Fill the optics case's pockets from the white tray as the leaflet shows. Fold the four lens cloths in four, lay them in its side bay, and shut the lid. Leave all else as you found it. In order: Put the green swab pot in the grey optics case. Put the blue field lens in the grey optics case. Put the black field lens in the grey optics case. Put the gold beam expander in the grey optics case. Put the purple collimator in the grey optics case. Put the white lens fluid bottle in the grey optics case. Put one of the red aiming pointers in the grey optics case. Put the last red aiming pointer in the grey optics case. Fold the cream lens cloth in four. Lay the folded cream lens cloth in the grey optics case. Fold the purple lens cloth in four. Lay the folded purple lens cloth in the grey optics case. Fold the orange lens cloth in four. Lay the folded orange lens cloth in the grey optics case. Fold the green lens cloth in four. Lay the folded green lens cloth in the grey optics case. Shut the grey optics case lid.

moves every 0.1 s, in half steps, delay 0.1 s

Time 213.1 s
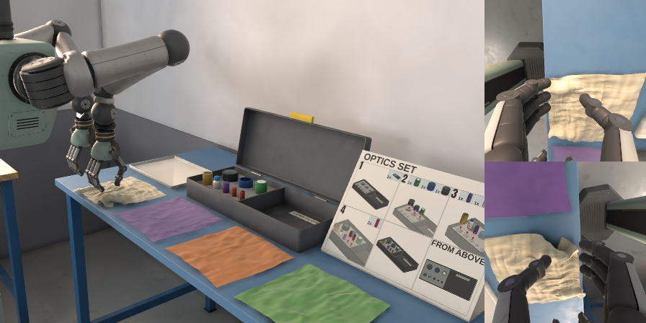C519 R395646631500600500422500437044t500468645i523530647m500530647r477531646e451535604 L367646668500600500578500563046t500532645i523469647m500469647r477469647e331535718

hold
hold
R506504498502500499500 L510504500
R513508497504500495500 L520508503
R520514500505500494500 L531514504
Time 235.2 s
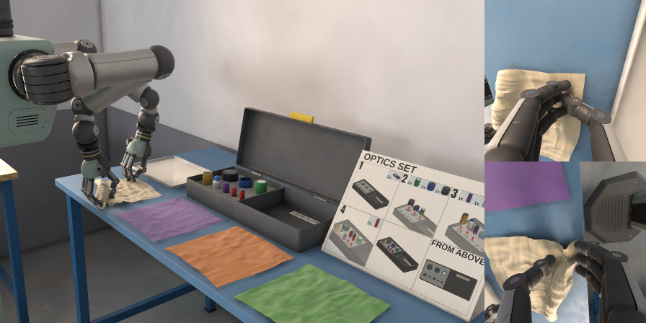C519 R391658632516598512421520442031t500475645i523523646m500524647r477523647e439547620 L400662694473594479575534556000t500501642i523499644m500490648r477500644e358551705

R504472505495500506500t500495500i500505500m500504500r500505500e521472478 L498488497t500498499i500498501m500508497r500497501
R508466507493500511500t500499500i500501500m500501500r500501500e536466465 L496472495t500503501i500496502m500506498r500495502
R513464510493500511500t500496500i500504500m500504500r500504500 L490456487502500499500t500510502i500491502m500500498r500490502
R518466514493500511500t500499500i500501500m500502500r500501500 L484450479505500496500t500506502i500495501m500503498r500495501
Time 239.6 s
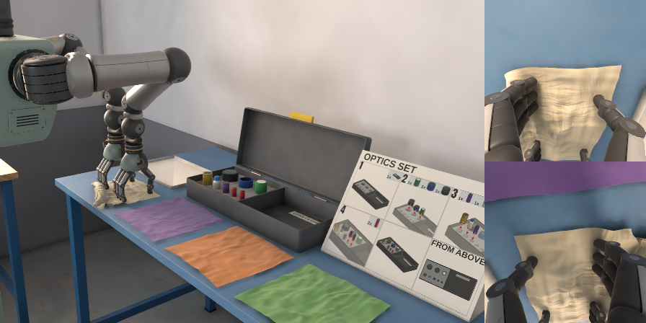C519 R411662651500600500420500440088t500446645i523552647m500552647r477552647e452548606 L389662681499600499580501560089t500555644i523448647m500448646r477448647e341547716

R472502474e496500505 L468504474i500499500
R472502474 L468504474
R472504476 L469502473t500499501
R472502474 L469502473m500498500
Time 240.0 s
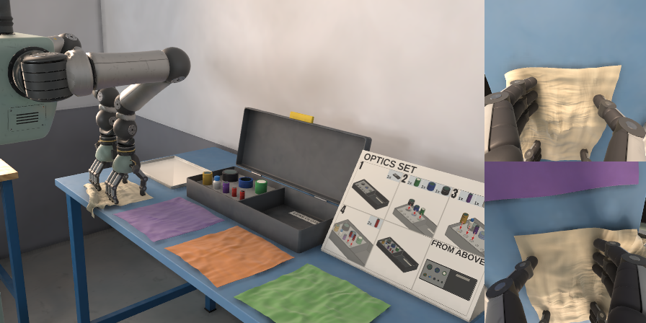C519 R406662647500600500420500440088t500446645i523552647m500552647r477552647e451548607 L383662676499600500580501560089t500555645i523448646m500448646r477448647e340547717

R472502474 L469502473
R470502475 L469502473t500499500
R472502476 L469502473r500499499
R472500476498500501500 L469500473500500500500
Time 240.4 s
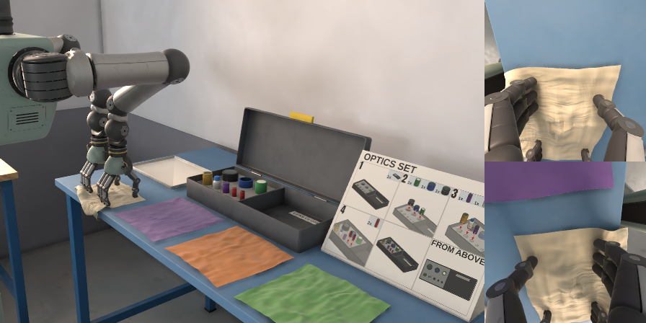C519 R400662642500600500420500440088t500446645i523552647m500552647r477552647e450549608 L377662671500600500580500560089t500554645i523448646m500447646r477448647e339548717

R473500475497500502500 L470500475498500504500t500499500m500499501
R472500474496500505500t500501500 L470500475496500505500r500500501
R473500475496500505500 L470498475496500505500t500498500m500501500
R475500474496500505500t500503500e495502504 L470500475496500505500
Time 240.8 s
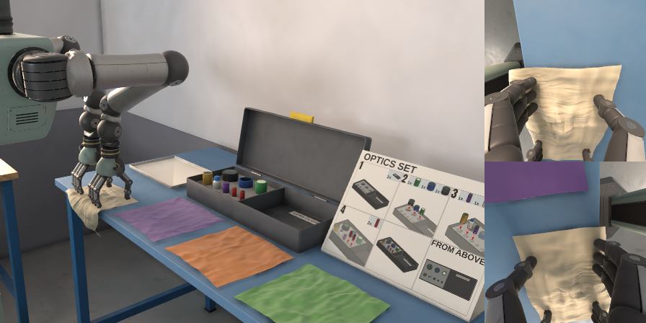C519 R394662637497600499420497440090t500444645i523552647m500552647r477552647e450550609 L371662666497600498580503560091t500555645i523447647m500446647r477447647e339549717

R473500475 L472500474t500497500r500501500
R473500475t500504500 L470500475
R473500475 L470500475
R472500474 L469500473498500501500e508502497
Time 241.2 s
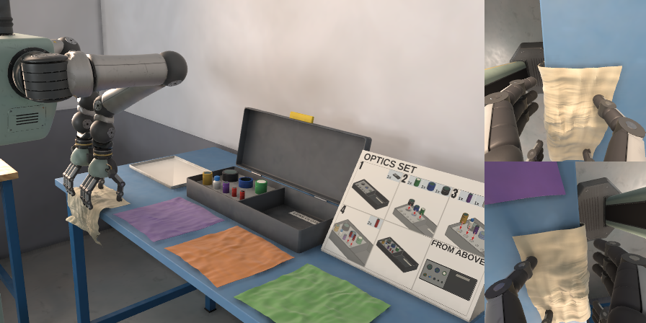C519 R389662632496600498420496440089t500446644i523552647m500552647r477552647e448551610 L365662661496600498580504560089t500554645i523447647m500447647r477448647e339550717

R472500474 L471500472
R476500476 L473500475
R481500482 L478500482t500498501
R486500485t500502501 L483500485
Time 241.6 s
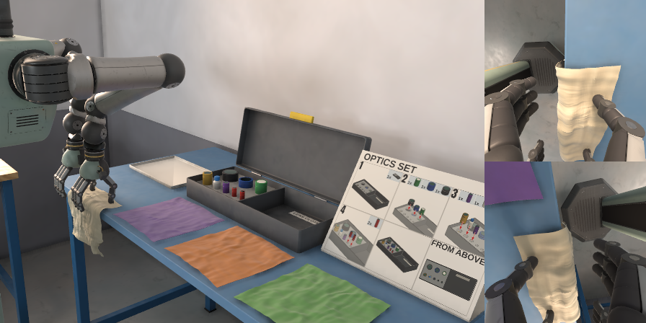C519 R384662628496600498420496440088t500447644i523552647m500552647r477552647e447553612 L359662656496600497580505560088t500554645i523447647m500447647r477448647e341551716

hold
hold
hold
hold
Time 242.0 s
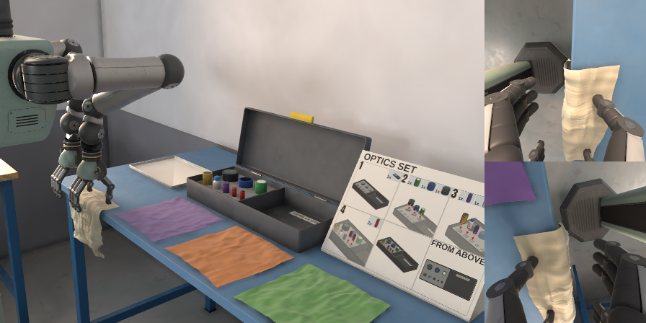C519 R383662627496600498420496440088t500447645i523552647m500552647r477552647e446553613 L359662655496600497580505560089t500554645i523447647m500447647r477448647e341551716

R499502498498500501500
hold
hold
Rt500501500
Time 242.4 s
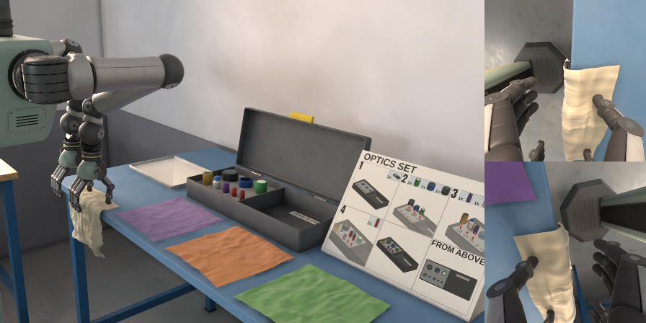C519 R383662627496600498420496440088t500447645i523552647m500552647r477552647e446553613 L359662655496600497580504560088t500554645i523447647m500447647r477448647e341551716

hold
hold
hold
R505502504 L505500504
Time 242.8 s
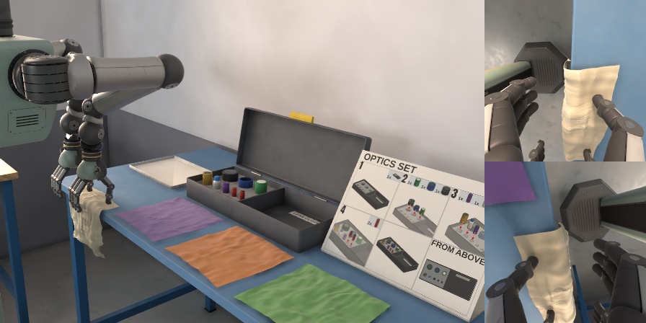C519 R383662627496600498420496440088t500447645i523552647m500552647r477552647e446553613 L359662655496600497580504560088t500554645i523447647m500447647r477448647e341551716

R512502509 L512502509t500499500
R521502517t500500501 L519502515i500501500
R526502520 L524502522
R528502524t500498501 L528502524
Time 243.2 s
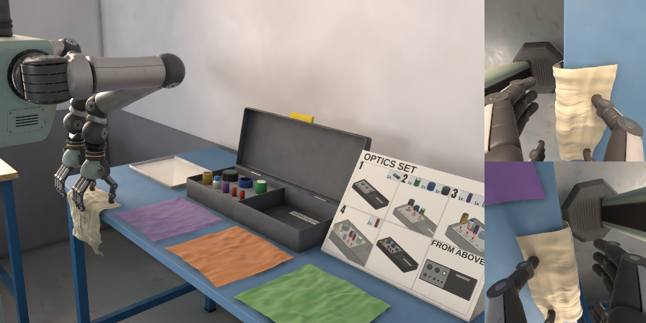C519 R386662630496600498420496440086t500448645i523552647m500552647r477552647e448552611 L362662658496600497580505560087t500552645i523448647m500447647r477448647e339550717

R528502524e508492491 L528502524t500502500
R528504524t500497500e507488492 L527502522
R528504524e510496490 L528502524t500503500
R530504522 L527502525
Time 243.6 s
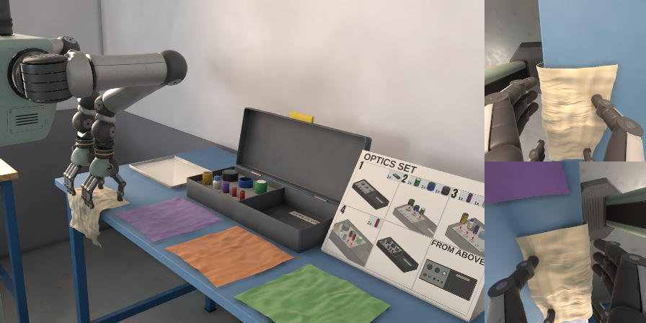C519 R392662636496600498420496440088t500447645i523552647m500552647r477552647e449550609 L368661664496600497580505560087t500553645i523448647m500447647r477448647e339549717

R530504522 L527504522
R530504522 L527502522t500502500
R530504522 L528502524t500502500
R530504522t500498499 L528502524
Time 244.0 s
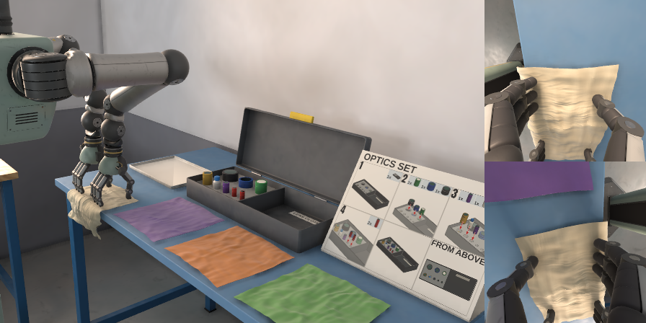C519 R398662641496600498420496440088t500446645i523552647m500552647r477552647e451549607 L374662669497600497580504560088t500554645i523448647m500447647r477448647e338548717

R530504522 L527502522t500502500
R530504522 L528504524
R528502524 L528504524
R527502522 L527502522
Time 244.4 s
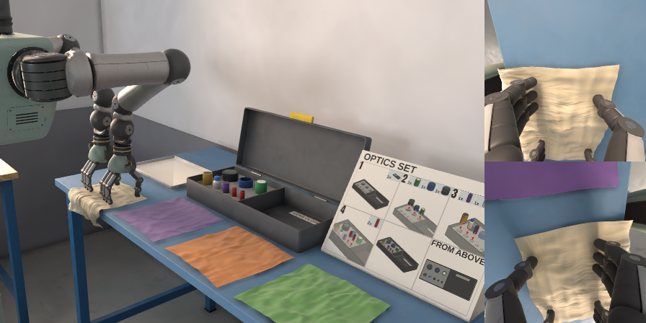C519 R405662646496600498420496440089t500445644i523552647m500552647r477552647e452548607 L380662674497600497580504560089t500554645i523448647m500447647r477448647e339547717

R530502522 L526502523
R530502522 L526504523
R530502522t500499501 L527504522
R530502522 L527504522
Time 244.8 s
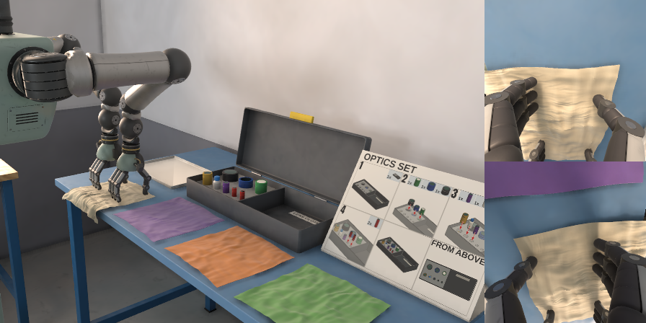C519 R411662651496600498420495440089t500445644i523552647m500552647r477552647e452548606 L386661679497600497580504560089t500554645i523448647m500447647r477448647e340547717

R529502521t500500501e495498504 L527504522
R530504522e495496506 L527504522e517500489
R527504522 L524504522e520492490
R523504520 L522504518e515496493
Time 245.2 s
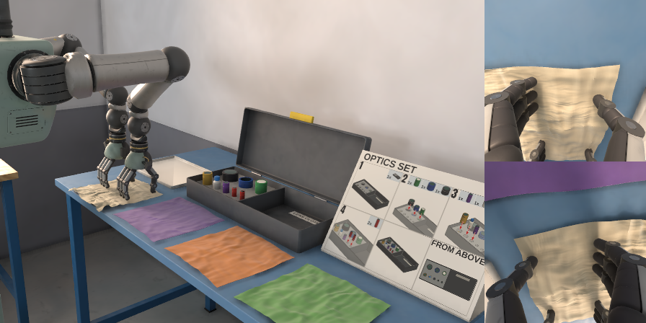C519 R416661656496600498420496440089t500446645i523552647m500552647r477552647e451547607 L392661684497600497580504560089t500555645i523448647m500447647r477448647e342546715

R516504511 L513504510e511506494
R508504504 L505504504
L501504502
hold
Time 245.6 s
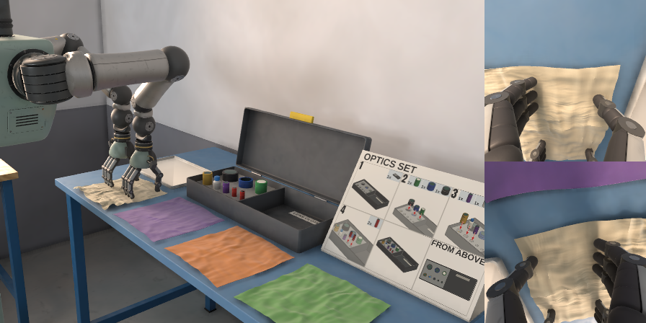C519 R418661658496600498420496440089t500446645i523552647m500552647r477552647e451547607 L394661685497600497580504560089t500555645i523448647m500447647r477448647e343546715

Lt500501500
R500502497 L499502498t500500501
R500494497 L499494498t500500501
R499484496t500502500i500498500m500499500r500499500 L497486500t500498500i500502500m500502500r500501500
R493476491500498500500t500501500i500499500m500500499r500500499 L492478493t500499500i500501500m500501500r500500499
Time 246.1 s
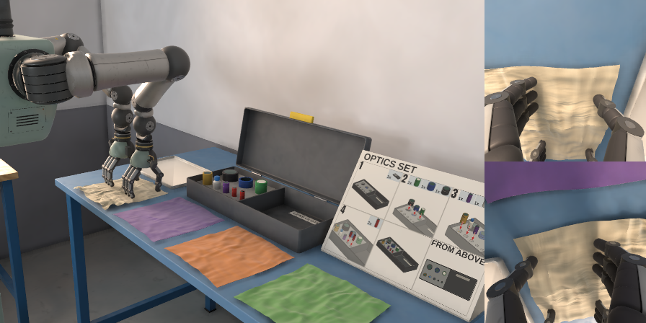C519 R419660658496600497420495440089t500446645i523552647m500552647r477552647e451546607 L394660686496600497580505560089t500555645i523448647m500448647r477448647e343545715

R485472484t500504500i500498500m500498500r500498500 L488472484t500495500i500502500m500502500r500502500
R480474480502498499500t500501500m500499500r500499500 L483472478502496499500t500499500r500501500
R478478479502496496500t500504500i500495500m500496500r500496500 L480476477505494496500t500496500i500505500m500505500r500504500
R476482476504494495500t500507500i500495500m500495500r500495500 L479480476505494496500t500494500i500505500m500505500r500505500
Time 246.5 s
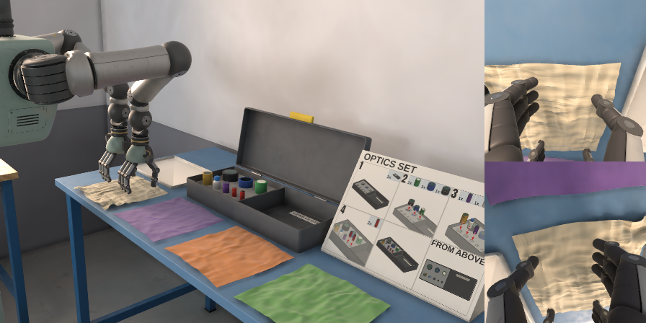C519 R415656655497600498421496439086t500448645i523551647m500551646r477551647e452543605 L391655682497600498579504561085t500552645i523450646m500449647r477450646e341543716

R475484474503494498500t500510500i500494500m500493500r500494500 L479484476502494496500t500491500i500506500m500506500r500507500
R478488479502496499500t500509500i500492500m500492500r500492500 L481488479t500491500i500505500m500507500r500508500
R485492484500496497500t500507500i500495500m500495500r500495500 L487492483502498499500t500492500i500505500m500505500r500505500
R493496491t500505500i500495500m500495500r500495500 L493496491502498499500i500505500m500505500r500505500
